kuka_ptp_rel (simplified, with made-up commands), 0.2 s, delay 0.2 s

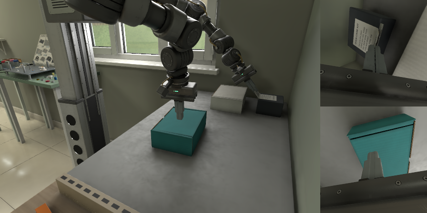R joints 66 29 -97 94 -64 -18 63, 471 -170 936, 1 15 -99, -100 6 -1, 0. L joints 69 21 -128 46 -7 -7 -149, 744 297 906, 64 -10 -76, -75 12 -65, 0. Torso joints 947. Base. Camera 625 -751 1224, -34 86 -39, 94 35 -3

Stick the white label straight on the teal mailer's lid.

R: PTP_REL {A1 0.00, A2 0.08, A3 0.00, A4 0.33, A5 -0.04, A6 -0.18, A7 0.21}
L: PTP_REL {A1 2.44, A2 2.08, A3 -0.06, A4 5.41, A5 -0.94, A6 -2.42, A7 0.13}
